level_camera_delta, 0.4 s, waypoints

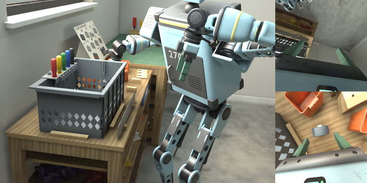R -148 602 1848, -26 96 12, 37 -1 93, 85. L 181 320 1058, -21 98 1, -3 0 -100, 110. Base. Camera 703, 2 36 93, 100 -5 0

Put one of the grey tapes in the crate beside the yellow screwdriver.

R481554507500504501500 B500500500
